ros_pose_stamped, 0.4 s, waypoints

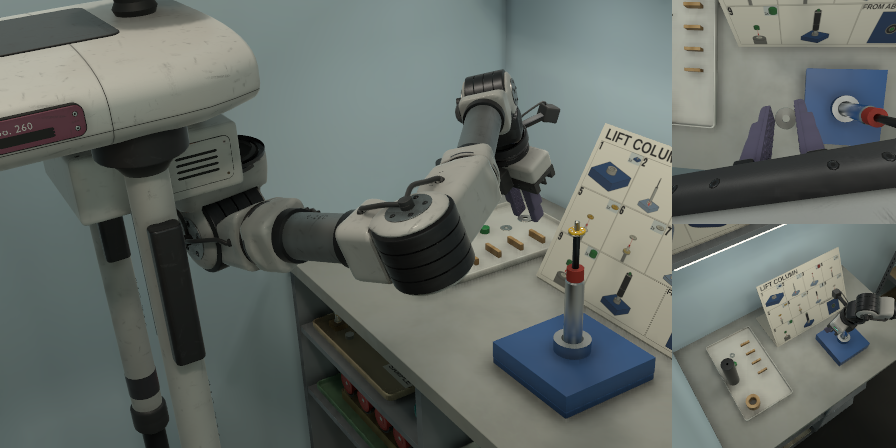R 695 -79 232, 39 10 -92, 23 -97 -1, 23. Base. Camera -106 -1036 819, 40 81 -43, 87 -48 -8
pose: {position: {x: 0.6955, y: -0.0793, z: 0.2317}, orientation: {x: -0.972, y: -0.113, z: -0.204, w: 0.027}}
gripper: {position: 0.0231}
base: {forward: 0.0000, left: 0.0000, turn_left: 0.000}

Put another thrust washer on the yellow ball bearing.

pose: {position: {x: 0.6821, y: -0.1634, z: 0.2755}, orientation: {x: -0.979, y: -0.009, z: -0.205, w: 0.002}}
gripper: {position: 0.0182}
base: {forward: -0.0001, left: 0.0000, turn_left: 0.000}
